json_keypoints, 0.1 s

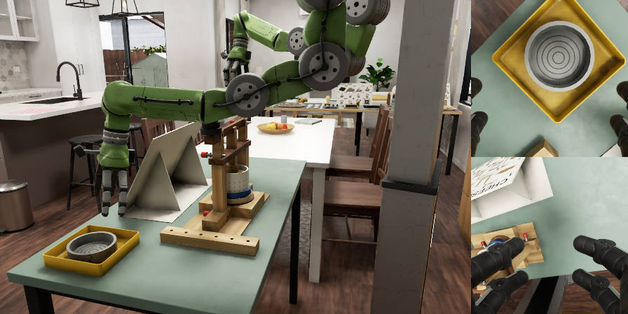R 579 -249 386, 1 26 -97, -3 -97 -26, 45, tips 18 -30 147, 18 30 147, -18 30 147, -18 -30 146. L 524 447 147, 11 18 -98, 87 -49 0, 125, tips 18 70 146, 18 -71 146, -18 -71 147, -18 71 147. Base. Camera -184 966 479, 52 -82 -26, -85 -53 -2
{"right": {"points": [578.5, -279.9, 501.5, 580.4, -217.7, 394.0, 578.5, -280.1, 377.2], "thumb": [18.5, -30.4, 146.5], "index": [18.4, 30.3, 146.8], "middle": [-18.4, 30.4, 146.9], "ring": [-18.4, -29.7, 146.5]}, "left": {"points": [510.9, 425.3, 264.3, 587.0, 411.2, 147.2, 460.4, 483.0, 146.8], "thumb": [18.5, 70.5, 146.3], "index": [18.4, -71.0, 146.3], "middle": [-18.4, -70.6, 146.7], "ring": [-18.4, 70.5, 146.5]}, "base": [0.0, 0.0, 0.000]}

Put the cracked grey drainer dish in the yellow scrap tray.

{"right": {"points": [579.8, -279.2, 501.1, 581.6, -217.1, 393.5, 579.7, -279.4, 376.9], "thumb": [18.5, -30.9, 146.7], "index": [18.4, 30.1, 146.8], "middle": [-18.4, 30.4, 147.0], "ring": [-18.4, -29.5, 146.5]}, "left": {"points": [511.7, 425.6, 263.5, 586.6, 411.3, 145.8, 460.2, 482.8, 146.2], "index": [18.4, -70.3, 146.3], "middle": [-18.4, -70.0, 146.5], "ring": [-18.4, 70.4, 146.6]}, "base": [0.2, 0.0, 0.000]}
